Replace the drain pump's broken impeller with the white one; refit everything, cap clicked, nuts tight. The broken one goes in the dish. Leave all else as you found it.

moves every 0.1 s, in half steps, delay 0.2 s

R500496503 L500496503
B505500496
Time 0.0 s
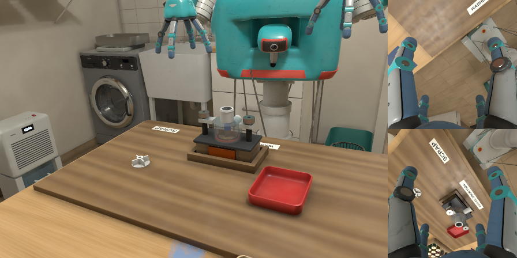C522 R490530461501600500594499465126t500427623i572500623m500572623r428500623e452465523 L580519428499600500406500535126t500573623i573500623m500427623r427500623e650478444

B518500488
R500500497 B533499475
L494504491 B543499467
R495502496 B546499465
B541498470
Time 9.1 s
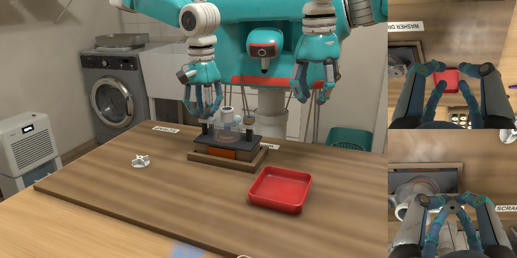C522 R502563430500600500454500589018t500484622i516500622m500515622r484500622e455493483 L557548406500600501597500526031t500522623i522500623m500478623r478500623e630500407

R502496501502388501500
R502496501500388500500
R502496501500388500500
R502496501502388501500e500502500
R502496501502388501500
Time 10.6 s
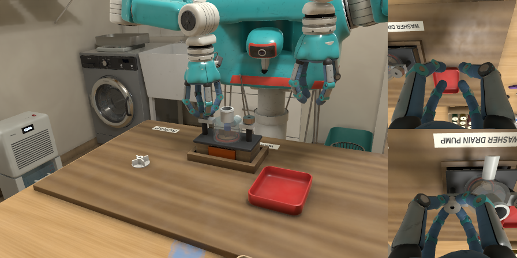C522 R502563430500600500541500409018t500484622i516500622m500515622r484500622e453501483 L557549406500600501597500526031t500522623i522500623m500478623r478500623e630500407

hold
R500496503500498500500
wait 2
Rt500515491i478499487m500477486r523499486
R502494501500504500500t500505497i492500496m500492496r508500496
R502492501500524500500t500499500i501500500m500501500r499500500
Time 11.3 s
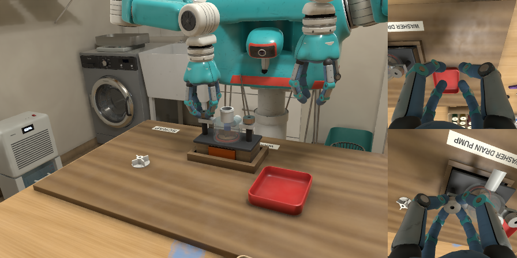C522 R502563430500600500555500416018t500484622i516500622m500515622r484500622e453502483 L557549406500600501597500526031t500522623i522500623m500478623r478500623e630500407

R500488503499550502500t500498500i502500500m500502500r498500500
R500482503497578500500t500497500i503500500m500503500r497500500e500478503
R500480503498600499500t500497500i503500500m500503500
R500488503498610499500r498500500
R502494501500612500500i502500500m500503500r497500500
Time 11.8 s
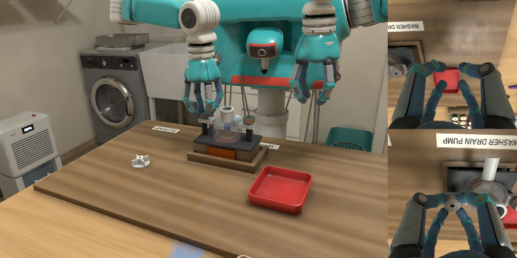C522 R502561430500600500513500401024t500481623i519500623m500519623r481500623e453498483 L557548406500600501597500526031t500522623i522500623m500478623r478500623e630500407

R502498501500612500500t500499500i502500500
R502498501498612499500t500499500m500502500
R500498503498612499500t500499500
R500496503498612499500i501500500r499500500
R502496501499612502500e504484501
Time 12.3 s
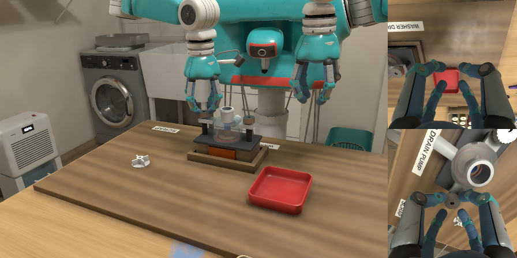C522 R502560430500600500421500439030t500479623i522500623m500522623r478500623e453496484 L557549406500600501597500526031t500522623i522500623m500478623r478500623e630500406

R502498501500614500500
R502498501498612499500t500499500
R499498502498612499500e507480500
R500496503500614500500
R502496501499612502500
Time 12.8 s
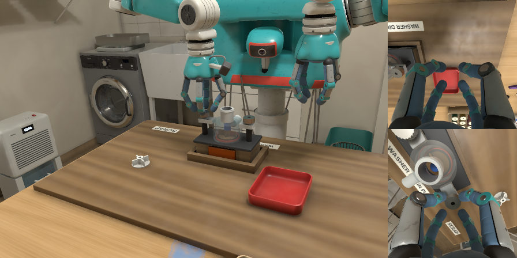C522 R502560430500600500408500539031t500478623i522500623m500522623r478500623e454492484 L557549406500600501597500526031t500522623i522500623m500478623r478500623e630500407

R502496501499612502500
R500496503498612499500
R500498503498612499500
R502498501498612499500
R502496501500612500500
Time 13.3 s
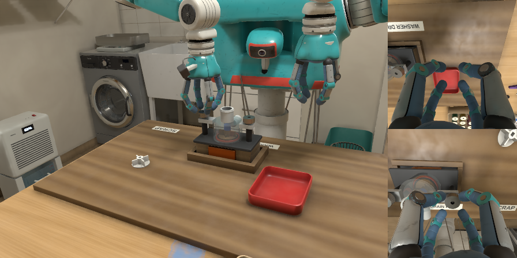C522 R502560430500600500489500599032t500477623i522500623m500522623r478500623e456488484 L557548406500600501597500526031t500522623i522500623m500478623r478500623e630500407

R502496501500612500500
R502498501499612502500
R500498503499612502500e516476499
R500504503498612499500
R500510503498610499500
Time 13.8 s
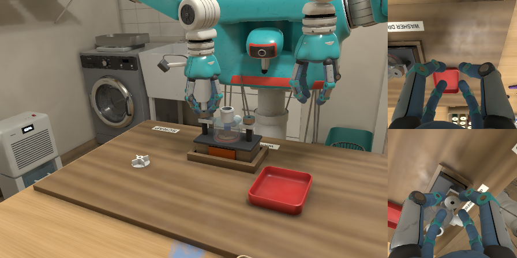C522 R502560430499600500581500559032t500477623i522500623m500522623r478500623e459483484 L557548406500600501597500526031t500522623i522500623m500478623r478500623e630500407

R500512503500588500500
R500506500500564500500
R502502501500534500500
hold
hold
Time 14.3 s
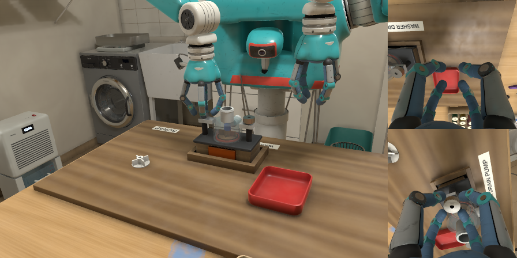C522 R502563430500600500598500483032t500477623i522500623m500522623r478500623e461481483 L557549406500600501597500526031t500522623i522500623m500478623r478500623e630500406

R502496501500500500500
Rt500503500i496500500m500496500r503500500
Rt500504500m500495500r504500500
R500498503497498500500i496500500
Rt500504500i495500500m500495500r504500500
Rt500504500m500495500r504500500
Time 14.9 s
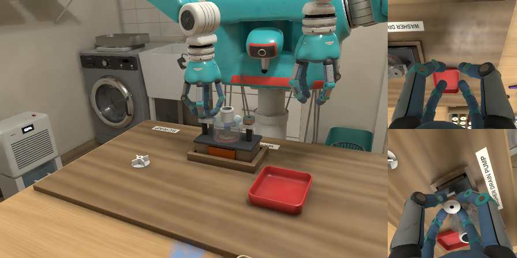C522 R502563430500600500598500481025t500481623i519500623m500519623r480500623e461481483 L557549406500600501597500526031t500522623i522500623m500478623r478500623e630500406

Ri495500500m500497500r504500500
R500496500500494500500t500500499i499500500m500498499r501500500
R499498502500476500500t500506497i490500495m500489494r510500495
R500498503500452500500t500513493i481500489m500480488r519500489
R500498503500424500500t500517492i476500485m500475485r524500486
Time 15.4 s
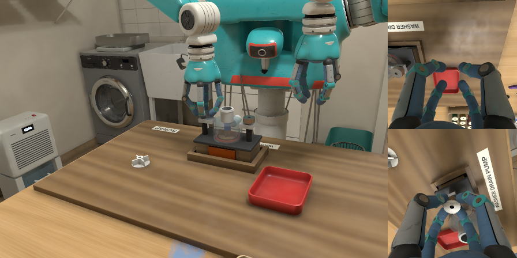C522 R502563430500600499599500489021t500482623i517500624m500517623r482500623e461481484 L557548406500600501597500526031t500522623i522500623m500478623r478500623e630500406

R502496501502400501500m500476486r523500487
R502496501502392501500t500515492r522500487
R502496501500388500500
R502496501500388500500
R502496501500388500500m500477486
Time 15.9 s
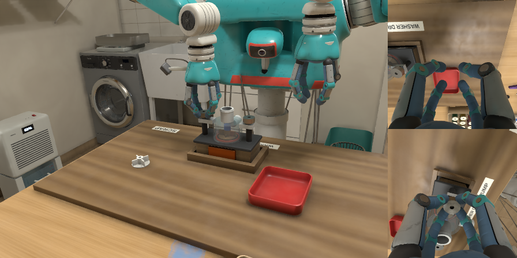C522 R502563430500600500571500571018t500484622i516500622m500515623r484500622e458486483 L557549406500600501597500526031t500522623i522500623m500478623r478500623e630500406

R502496501502388501500
R502496501502388501500
R502496501500388500500
R502496501501388498500e496512499
R502496501502390501500
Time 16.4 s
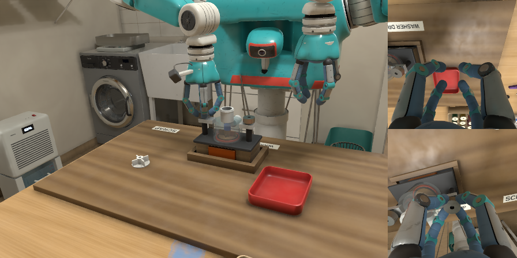C522 R502563430500600500474500596018t500484622i516500622m500515623r484500622e455491483 L557549406500600501597500526031t500522623i522500623m500478623r478500623e630500407

R502496501502388501500
R502496501500388500500
R502496501500388500500
R503496502502388501500
R503496502502388501500
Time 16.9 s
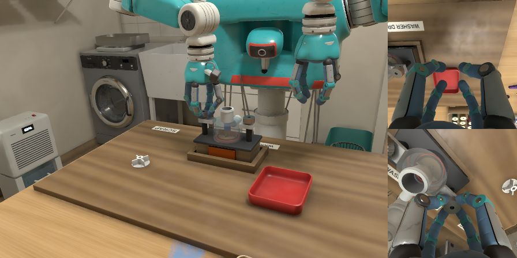C522 R502563430500600500403500526018t500484622i516500622m500515623r484500622e454495483 L557549406500600501597500526031t500522623i522500623m500478623r478500623e630500407

R500496503500388500500
R500496503500386500500
R500496503502388501500
R500496503502388501500e501502498
R500496503502388501500
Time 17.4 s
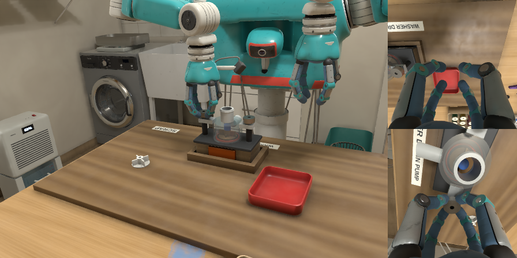C522 R502563430500600500429500429018t500484622i516500622m500516623r484500622e453498483 L557549406500600501597500526031t500522623i522500623m500478623r478500623e630500407

R500496503502390501500
R500496503502388501500
R500496503500392500500
R500496503500410500500
R500496503500434500500
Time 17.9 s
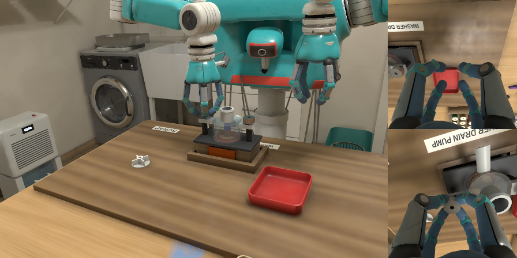C522 R502563430500600500525500403018t500484622i515500622m500516623r484500622e453500483 L557549406500600501597500526031t500522623i522500623m500478623r478500623e630500407

R500496503500466500500
hold
hold
Rt500511494i482500490m501482490r517500491
R500494503499504502500t500504498i494500497m500494497r506500497
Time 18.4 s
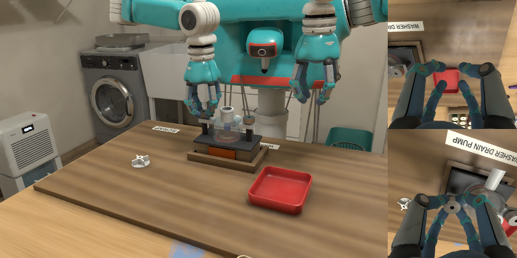C522 R502563430500600500553500415018t500484622i515500622m500516623r484500622e452501483 L557549406500600501597500526031t500522623i522500623m500478623r478500623e630500407

R500492503499524502500t500499500i501500500m500501500r499500500
R500488503500548500500t500498500i502500500m500502500r498500500
R500482500500578500500t500497500i503500500m500503500r497500500
R500480500498600499500t500497500i503500500r497500500
R502488501498608499500r498500500e504480501
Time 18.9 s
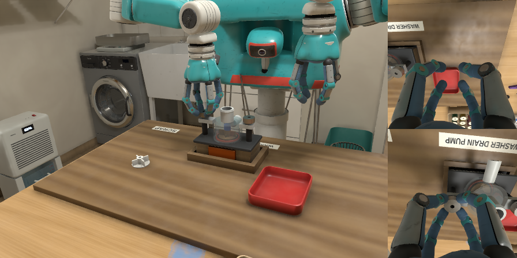C522 R502561430499600500520500402024t500482622i518500623m500519623r481500623e453499483 L557548406500600501597500526031t500522623i522500623m500478623r478500623e630500407

R500494503498612499500t500498500i503500500m500503500r498500500
R500496503500614500500r498500500
R502496501500612500500t500498500i502500500
R502498501498610499500
R502498501497610500500m500501500
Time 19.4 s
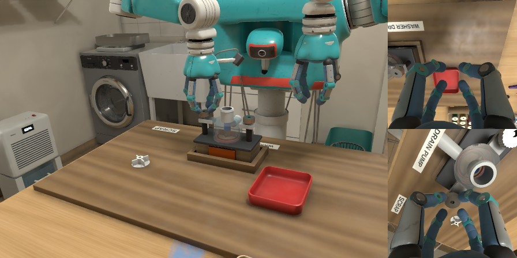C522 R502560430500600501426500433030t500478622i522500623m500522623r478500623e454495483 L557548406500600501597500526031t500522623i522500623m500478623r478500623e630500407

R500498503499612502500
R502496501498612499500
R502498501498612499500e503482502
R500498503500612500500
R500496503500610500500
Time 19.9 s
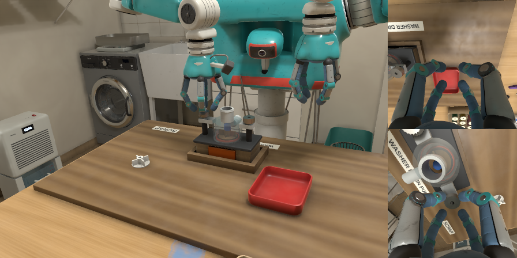C522 R502560430500600501405500531032t500477623i522500623m500522623r478500623e455492484 L557548406500600501597500526031t500522623i522500623m500478623r478500623e630500407

R500498503498610499500
R500498503497612500500
R502496501499612502500
R502496501500612500500e510480500
R502496501498612499500
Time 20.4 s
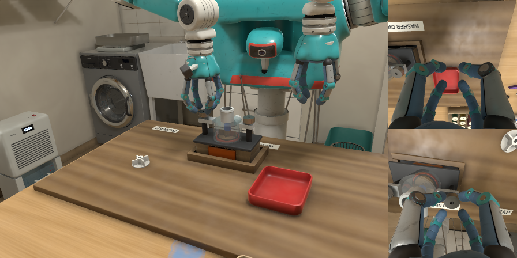C522 R502560430500600500479500598032t500477623i522500623m500522623r478500623e456488484 L557549406500600501597500526031t500522623i522500623m500478623r478500623e630500406

R500496503498612499500
R500498503500612500500
R502496501500612500500
R502498501500612500500
R502504501499612502500e517476500
